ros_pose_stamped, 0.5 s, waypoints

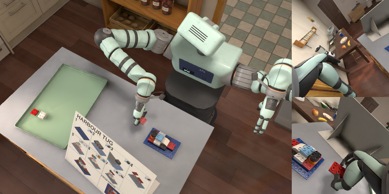R 501 -102 106, -4 9 -99, 100 -4 -4, 16, tips 14 19 91, 14 58 91, 5 38 53. L 370 330 336, 0 0 -100, -97 -26 0, 81, tips 13 10 103, 18 -89 104, 3 -90 105. Base. Camera 945 186 1199, -44 -26 -86, -51 86 0
right_pose: {position: {x: 0.5012, y: -0.1022, z: 0.1062}, orientation: {x: -0.719, y: -0.693, z: -0.019, w: 0.047}}
right_gripper: {position: 0.0164}
right_thumb: {thumb_x: 0.0140, thumb_y: 0.0189, thumb_z: 0.0912}
right_index: {index_x: 0.0141, index_y: 0.0581, index_z: 0.0913}
right_middle: {middle_x: 0.0054, middle_y: 0.0376, middle_z: 0.0527}
left_pose: {position: {x: 0.3701, y: 0.3297, z: 0.3361}, orientation: {x: 0.793, y: -0.609, z: 0.000, w: 0.001}}
left_gripper: {position: 0.0806}
left_thumb: {thumb_x: 0.0128, thumb_y: 0.0103, thumb_z: 0.1033}
left_index: {index_x: 0.0178, index_y: -0.0890, index_z: 0.1043}
left_middle: {middle_x: 0.0035, middle_y: -0.0895, middle_z: 0.1052}
base: {forward: 0.0000, left: 0.0000, turn_left: 0.000}

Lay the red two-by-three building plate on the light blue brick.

right_pose: {position: {x: 0.5120, y: 0.0001, z: 0.1024}, orientation: {x: -0.710, y: -0.702, z: -0.023, w: 0.055}}
right_gripper: {position: 0.0009}
right_thumb: {thumb_x: 0.0137, thumb_y: 0.0289, thumb_z: 0.0872}
right_index: {index_x: 0.0160, index_y: 0.0471, index_z: 0.0864}
left_pose: {position: {x: 0.3701, y: 0.3306, z: 0.3354}, orientation: {x: 0.793, y: -0.609, z: 0.000, w: 0.001}}
left_thumb: {thumb_x: 0.0127, thumb_y: 0.0103, thumb_z: 0.1033}
base: {forward: 0.0001, left: 0.0002, turn_left: 0.000}
